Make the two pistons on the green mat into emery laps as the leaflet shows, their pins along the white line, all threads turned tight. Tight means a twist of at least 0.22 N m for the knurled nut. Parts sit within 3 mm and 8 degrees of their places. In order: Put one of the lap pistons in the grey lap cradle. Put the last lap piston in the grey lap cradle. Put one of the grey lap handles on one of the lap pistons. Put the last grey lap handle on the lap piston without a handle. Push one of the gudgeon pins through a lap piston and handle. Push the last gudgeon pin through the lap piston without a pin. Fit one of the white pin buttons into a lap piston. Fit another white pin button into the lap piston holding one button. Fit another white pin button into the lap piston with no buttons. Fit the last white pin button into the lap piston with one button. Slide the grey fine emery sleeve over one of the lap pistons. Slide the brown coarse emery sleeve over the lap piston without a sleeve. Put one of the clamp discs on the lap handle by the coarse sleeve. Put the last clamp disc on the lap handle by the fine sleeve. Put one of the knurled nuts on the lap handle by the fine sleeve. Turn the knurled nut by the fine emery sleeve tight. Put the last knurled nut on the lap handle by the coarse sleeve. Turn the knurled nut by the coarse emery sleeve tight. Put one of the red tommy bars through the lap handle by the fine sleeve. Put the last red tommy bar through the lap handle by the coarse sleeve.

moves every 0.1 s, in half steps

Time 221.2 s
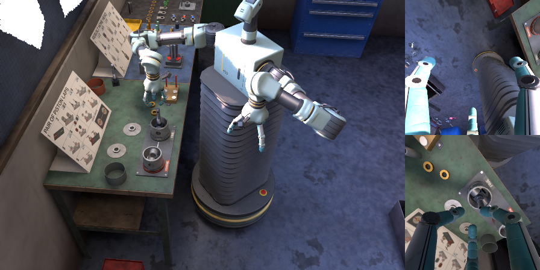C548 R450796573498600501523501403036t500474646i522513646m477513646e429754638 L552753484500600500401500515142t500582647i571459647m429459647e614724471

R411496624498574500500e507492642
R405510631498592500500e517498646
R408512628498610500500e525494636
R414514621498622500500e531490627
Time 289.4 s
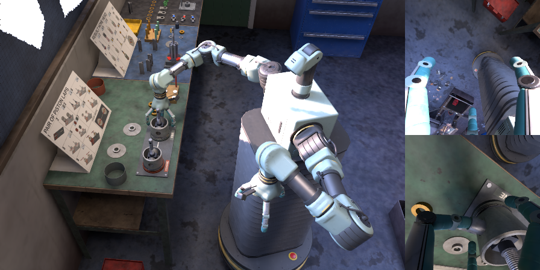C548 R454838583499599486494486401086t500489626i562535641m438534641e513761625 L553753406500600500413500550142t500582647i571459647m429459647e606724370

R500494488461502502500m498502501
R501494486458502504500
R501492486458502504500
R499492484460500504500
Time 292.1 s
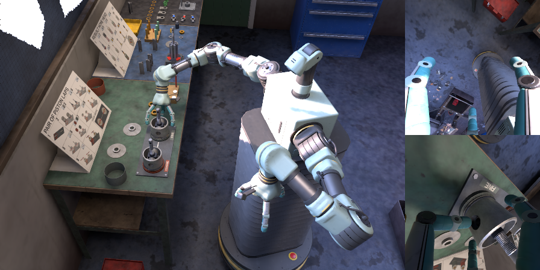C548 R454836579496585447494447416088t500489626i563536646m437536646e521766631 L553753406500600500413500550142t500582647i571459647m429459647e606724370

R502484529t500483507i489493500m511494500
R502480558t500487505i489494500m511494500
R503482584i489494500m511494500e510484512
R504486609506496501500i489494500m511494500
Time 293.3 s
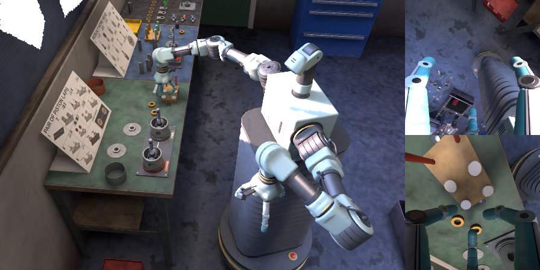C548 R454832632500600495540495408048t500463641i525515634m475515634e523759634 L552753406500600500413500550142t500582647i571459647m429459647e606723370

R503510613t500505495i496498499m504498499
R503518584t500510493
R503522556t500504497i498499500m502499500
Rt500505497i490494495m510494495
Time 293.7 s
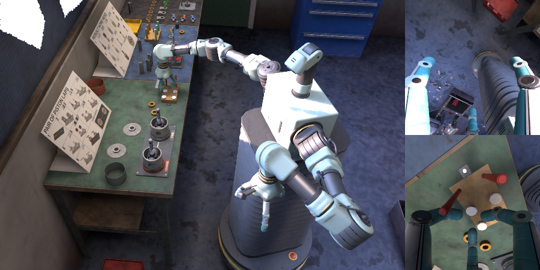C548 R454835646501600500543499410034t500473634i520512632m480512632e522761633 L553753406500600500413500550142t500582647i571459647m429459647e606723370

R502508511t500499498i500500501m500500501
Rt500503499m497501502
hold
Ri502501501
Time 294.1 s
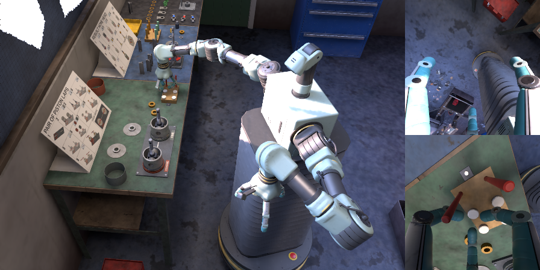C548 R454836646500600500543500410032t500476633i521512633m479512633e521762632 L553753406500600500413500550142t500582647i571459647m429459647e606723370

Rm499501500
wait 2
R503512496
R503528495
R504538493
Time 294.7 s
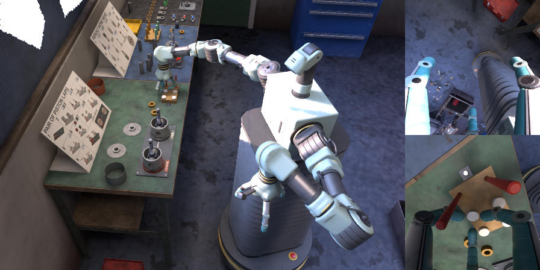C548 R454839646500600500543500410032t500476633i521512633m479512633e521763632 L553753406500600500413500550142t500582647i571459647m429459647e606723370

R503534495500500502500
R505522497
hold
R504502501
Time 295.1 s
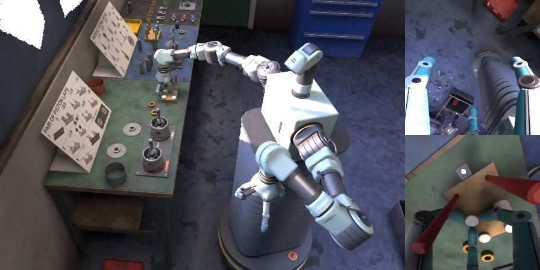C548 R454843645500600500543500410032t500476633i520511632m479512633e521765631 L553753406500600500413500550142t500582647i571459647m429459647e606723370

Ri501501500
hold
hold
Ri502501501
hold
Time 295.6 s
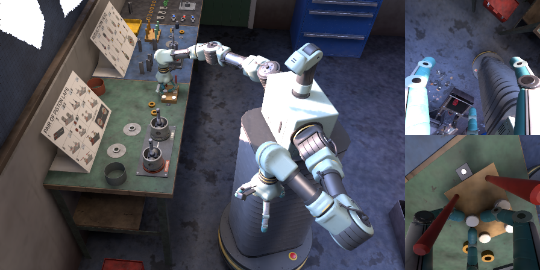C548 R454843646500600500543500410032t500476633i520512632m479512633e520765631 L553753406500600500413500550142t500582647i571459647m429459647e606723370

hold
R504504501t500505500i497498501m504497500
R502506500
Rt500505500i497498501m505497500
R502508500t500504500i496497500m505498500
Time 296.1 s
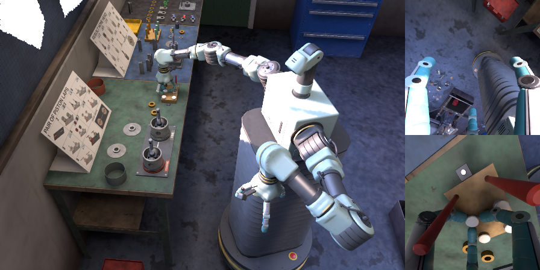C548 R454843646500600500543500410025t500481633i519511633m482510633e520765630 L553753405500600500413500550142t500582647i571459647m429459647e606723370

Rt500503500m505498500
Rt500498500i496497500m500500499
Rt500499499i501500500m501499499
Rt500502498i498499499m504498498
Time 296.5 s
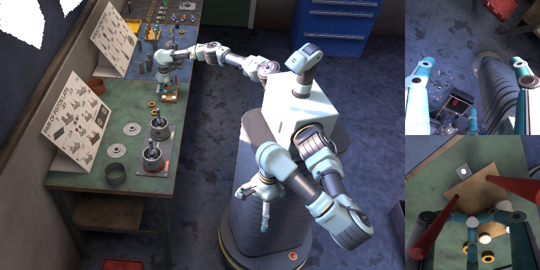C548 R454843646500600500543500410021t500481633i516509632m484509633e520766630 L552753406500600500413500550142t500582647i571459647m429459647e606723370

Rt500505498i496498498m507496497
Rt500506497i494497497m508496496
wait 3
R504500501
R504498501
R504494501
R504490501
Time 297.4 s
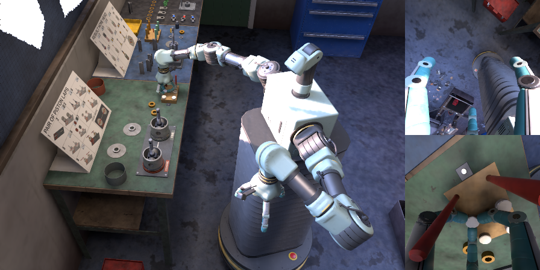C548 R454843646500600500543500410019t500482632i515509631m485508632e520766631 L552753406500600500413500550142t500582647i571459647m429459647e606723370

R504486501
R504480501t500503499i497497499m505497498
Rm505497497
R502488498i497497498
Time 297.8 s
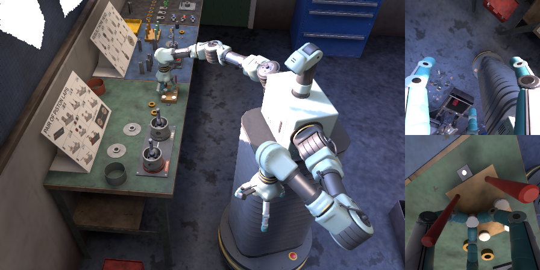C548 R454841646500600500543500410020t500482633i516509632m485509632e521764632 L553753406500600500413500550142t500582647i571459647m429459647e606723370

Ri496498497e493494496
hold
hold
hold
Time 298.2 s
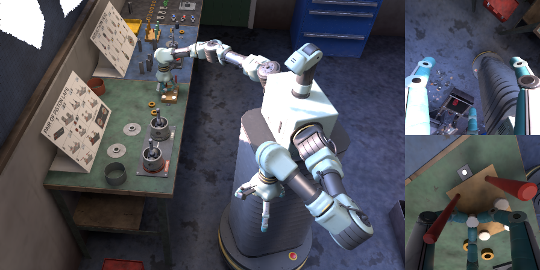C548 R454841646500600500543500410020t500482633i516509632m485509632e521764632 L552753406500600500413500550142t500582647i571459647m429459647e606724370

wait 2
R502480498
R503462495500498500500
R505436475500496500500t500504498m504496498
R509418447500492500500
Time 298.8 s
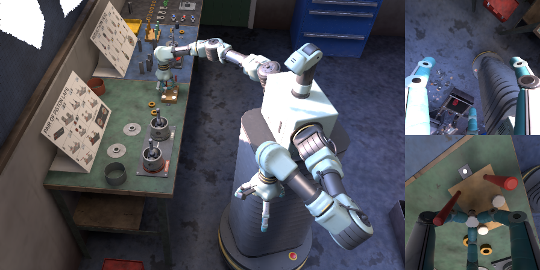C548 R454838645500600500544500410020t500482633i516509632m485509632e522761633 L552753406500600500413500550142t500582647i571459647m429459647e606724370

R512412411502486500500
R517416381502482500500
R519424361502476500500t500504497i495497497m506496496
R518430353500470500500t500505497i494496497m507496496
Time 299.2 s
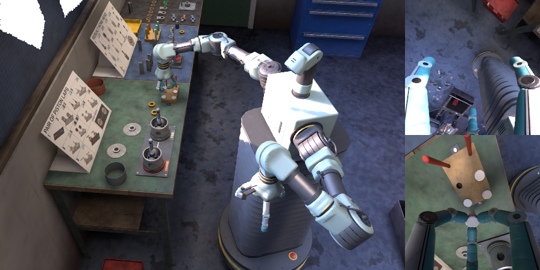C548 R455824631499600501551501414020t500482633i516509632m485508633e526756637 L553753406500600500413500550142t500582647i571459647m429459647e606724370

R519434351502462498500
R519436349502456498500e465482474
R519436349502450498500i494496496e456478466
R519434349502444498500
